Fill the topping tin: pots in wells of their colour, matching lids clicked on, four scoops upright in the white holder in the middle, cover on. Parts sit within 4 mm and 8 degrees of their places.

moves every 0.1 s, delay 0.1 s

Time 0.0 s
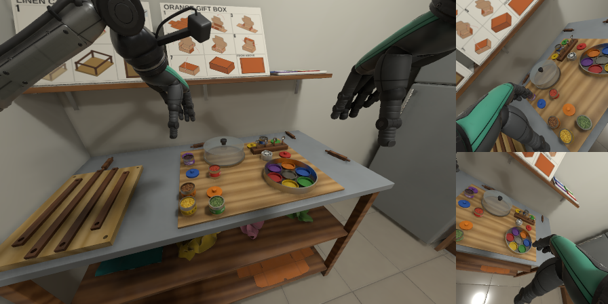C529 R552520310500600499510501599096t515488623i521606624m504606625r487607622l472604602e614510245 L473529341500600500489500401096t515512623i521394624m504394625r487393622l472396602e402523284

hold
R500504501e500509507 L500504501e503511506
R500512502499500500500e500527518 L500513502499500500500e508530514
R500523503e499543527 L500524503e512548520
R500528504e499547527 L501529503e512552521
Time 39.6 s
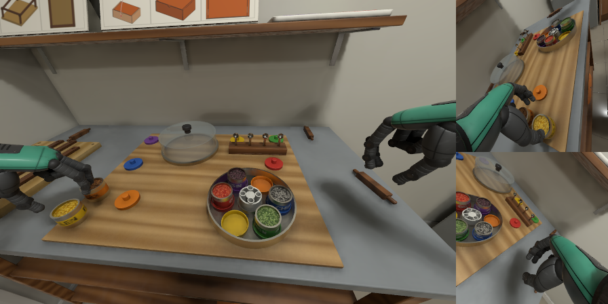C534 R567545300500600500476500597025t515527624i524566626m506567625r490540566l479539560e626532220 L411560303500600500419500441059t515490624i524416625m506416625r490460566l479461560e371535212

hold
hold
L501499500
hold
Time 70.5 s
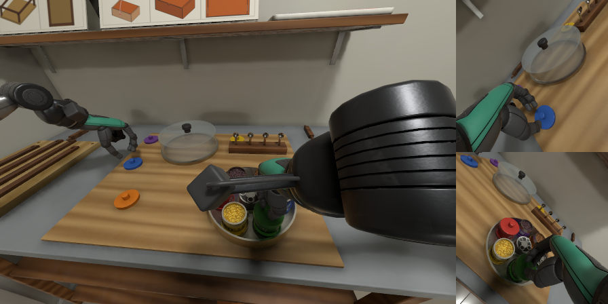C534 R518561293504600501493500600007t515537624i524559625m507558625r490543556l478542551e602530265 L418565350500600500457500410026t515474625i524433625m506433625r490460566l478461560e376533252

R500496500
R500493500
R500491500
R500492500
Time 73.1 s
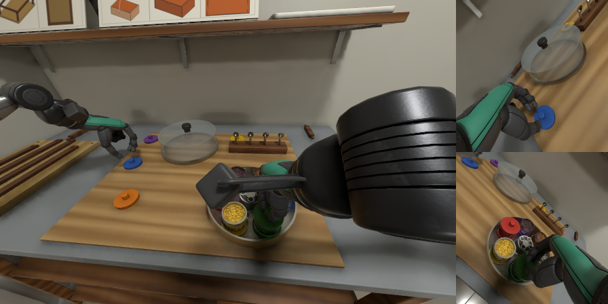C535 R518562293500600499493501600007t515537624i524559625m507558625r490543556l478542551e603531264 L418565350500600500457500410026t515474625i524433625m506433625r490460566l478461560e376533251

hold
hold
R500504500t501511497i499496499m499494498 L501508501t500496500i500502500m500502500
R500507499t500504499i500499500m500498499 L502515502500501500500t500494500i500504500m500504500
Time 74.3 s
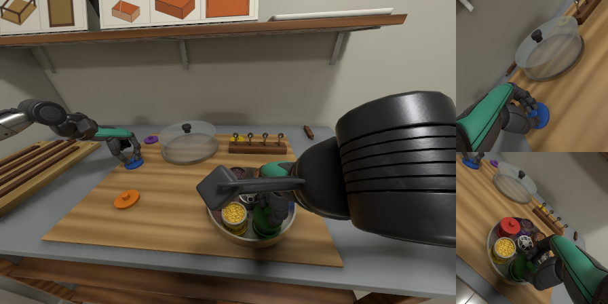C534 R518563293500600500493500600024t516528624i524567625m506567625r490541558l478541552e603532264 L419573351500600500456500410010t515465625i524439625m506441626r490460566l478461560e376535252

R501498501m500501500l501498504 Lt501484495i499507498m500505497r500500497l501500497
R502492501500499500500r500499505l501499503 Lr500500497l501500497
R504485502t500501500i499498500m500498500l500500504 L500499500t501487496r500500497l501500497
R515481509501498500500t500504499i499500500m500498499 L503494499m499506498r500500497
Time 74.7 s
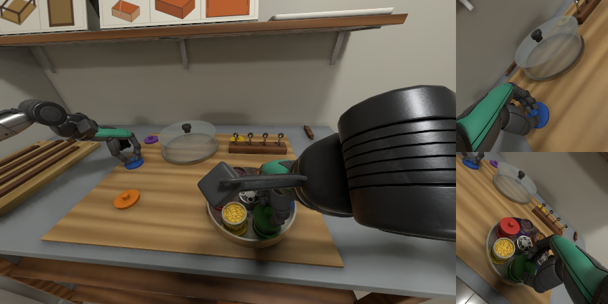C534 R518562294500600499493501600027t515526624i524568625m506568625r490540564l479539557e604531264 L419573351500600500456500410007t515463624i524440625m506441625r490460563l479461557e376535251

R527481517501497500500t500509499i499498500m500496499r500500499l500501500 L508488497i498507498r500500497l500500498
R540483524500496500500t500501500i500501500m500499500r501500500l501500501 L520484492r500500497l500500498
R546484528500496500500t500504500i500498500m500497500r500500499l501500499 L533483487
R549486530500496500500t499496501i501499501m500501501r500500501l500500501 L543485483r500499497l500499498
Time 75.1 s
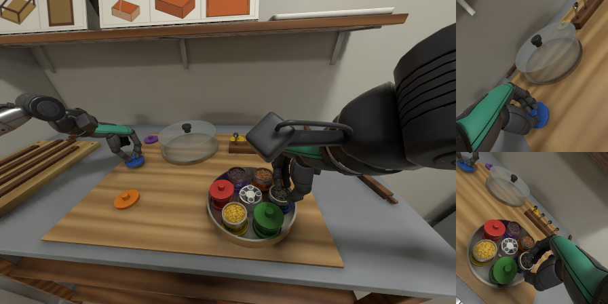C534 R528554300500600500489500599019t516532624i523566625m506565625r490540565l479539559e611531256 L423569349500600500456500410007t515463624i524440625m505441625r490460560l479461554e376534252

R549487530500496500500i500499500 L548486481499500500500
R550489530500495499500 L551488480
R550490530501495499500t500498500m500501500 L552488480r500499499l500499499e508492515
R548491529501496500500 L552489480
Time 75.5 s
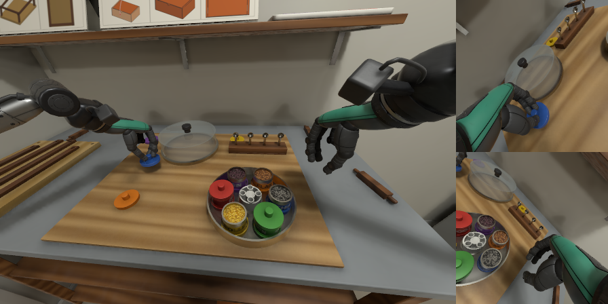C534 R548549312500600499482501598022t515528625i523565625m506565626r490540566l478539560e619532244 L442564342500600500456500410007t515463624i523440625m505441625r490459557l479460552e378533255

R544491527501496500500 L552489480
R536494522500497500500 L552491480r499499499l500499499
R526496516500498500500 L552491480
R513497508 L552492479
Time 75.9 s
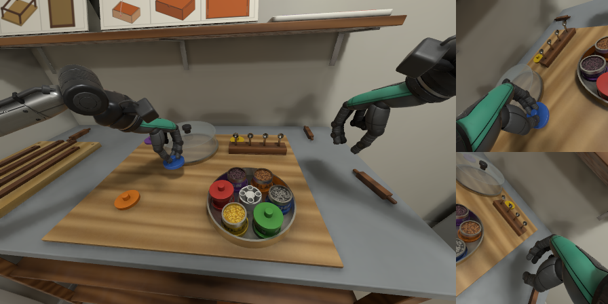C534 R566545323500600500476500597023t515527624i523566625m506566625r490540566l478539560e621533240 L463560333500600500456500410007t515463624i523440625m505441625r490458557l478459551e383530264

L552492479e526489528
R500499500 L552493479e529487528
L552494479e533487528
L552496479499501500500e538490528
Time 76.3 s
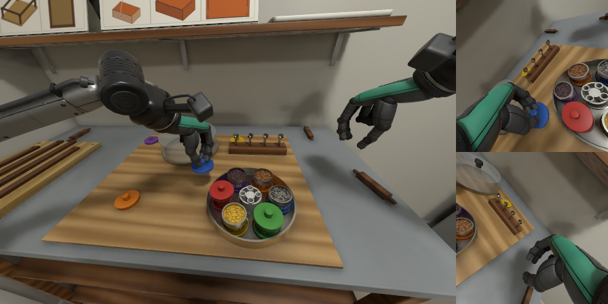C534 R570545325500600500475500597023t515527624i523566625m506566625r490540566l478539560e621533240 L488556323500600500456500410007t515463624i523440625m505441625r490458556l478458551e398525278

L552495479e542488526
L552496479e543488523
L552499479e547490521
L550501480e546491517
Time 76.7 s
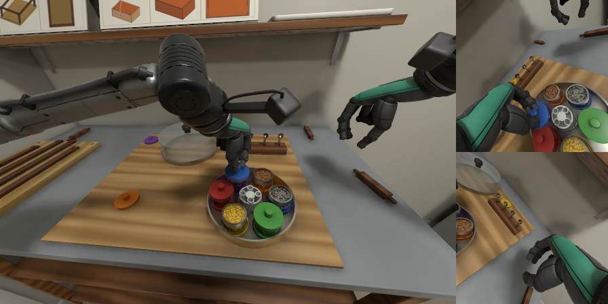C534 R570545325500600500476500597023t515527624i523566625m506566625r490540566l478539560e621533240 L509555314499600499456499410007t515463624i523440625m505441625r490458556l478458551e415520288

L546505482e544493513
L534508486
R500500499 L522511490
L510508496
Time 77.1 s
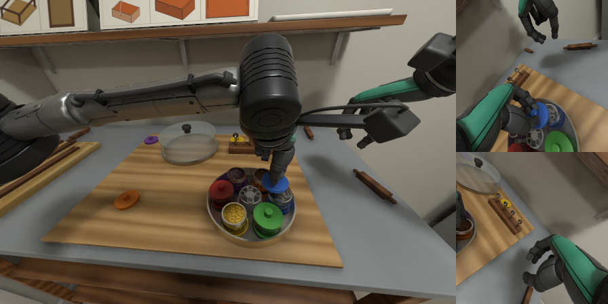C534 R570545325500600500476500597023t515527624i523566625m506566625r490540566l478539560e620533240 L525557308499600500456499410007t515463624i523440625m505441625r490458556l478458551e428519292

hold
Lt500488496i499508497r500499499
hold
L499500499
